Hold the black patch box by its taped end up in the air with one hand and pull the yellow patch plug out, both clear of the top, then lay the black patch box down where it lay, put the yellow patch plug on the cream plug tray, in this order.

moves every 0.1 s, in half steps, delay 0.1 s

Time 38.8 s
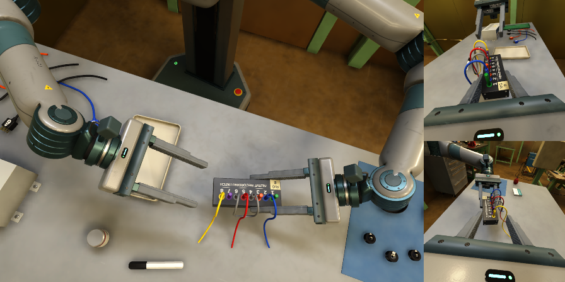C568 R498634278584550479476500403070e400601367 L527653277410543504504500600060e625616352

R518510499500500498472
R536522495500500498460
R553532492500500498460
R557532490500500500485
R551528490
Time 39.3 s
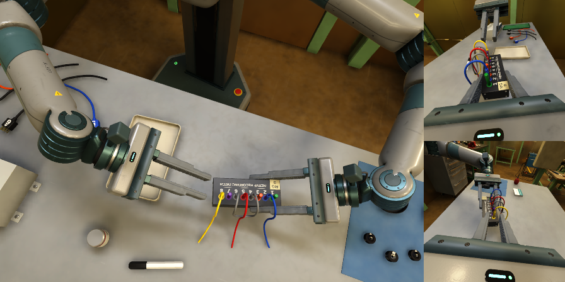C568 R503637277584549479476500403028e404604366 L527653277410543504504500600060e625616352

R543524493
R526514498
R512506501
R504500502
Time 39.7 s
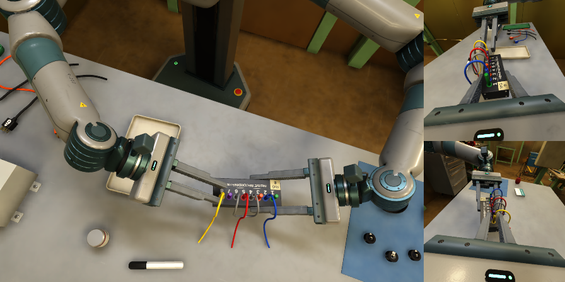C568 R510641275584550480476501403022e412607364 L527653277410543504504500600060e625616352

hold
hold
hold
R498496504500500500478
hold
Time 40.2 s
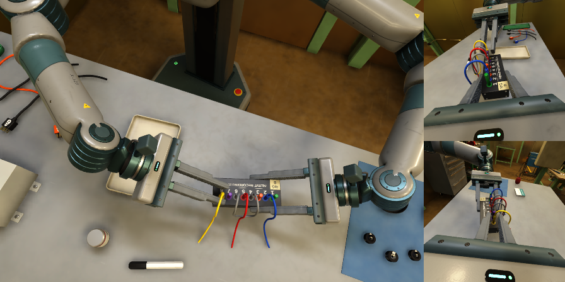C568 R511642275584550479476500403022e412607364 L527653277410543504504500600060e625616352

hold
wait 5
R498496506
hold
hold
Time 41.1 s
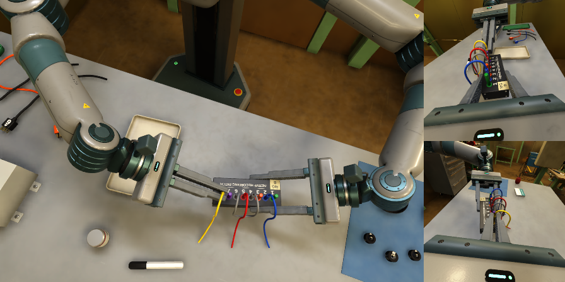C568 R511642275584550479476501403007e412607364 L527653277410542504504500600060e625616352

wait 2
R500494504500500502500
R500490504500500506500
R502488504
R502486504
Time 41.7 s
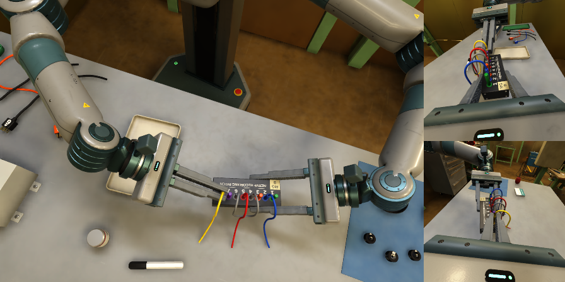C568 R511641275584550479476500403007e412606364 L527653277409542504504500600060e625616352

R502486504500500504500
R500482504
R500478504498500504500
R502476506498500504500
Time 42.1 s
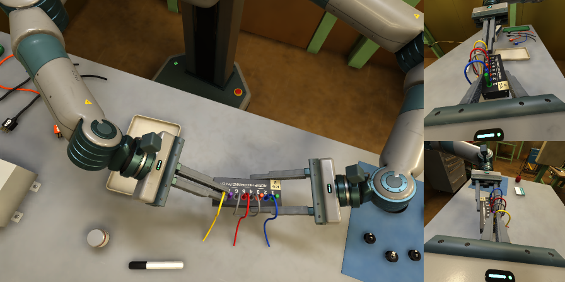C568 R511640275582553479476499403007e414604364 L527652277408540504504500600060e625616352

R502474506500500504500
R502476506
R500480504500498502500
hold
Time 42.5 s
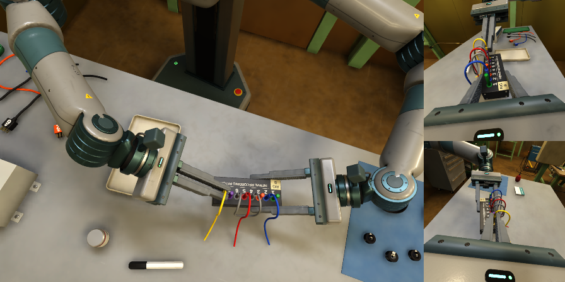C568 R511638275581555479475498403007e415601364 L527651277408539504504501600060e625616352

hold
R498498504500500500500
hold
hold
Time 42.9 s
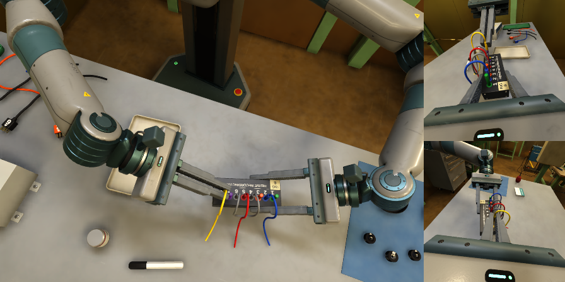C568 R511636275581556479476498403007e415600364 L527653277410543503504500600060e625616352

hold
hold
R500500504
hold
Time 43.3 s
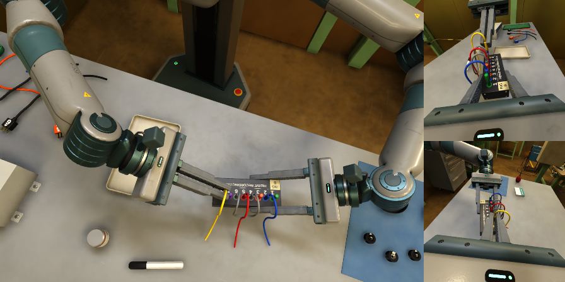C568 R511636275581556479476499403007e415600364 L527653277410543503504500600060e625616352

hold
L500496504500500502500
hold
hold
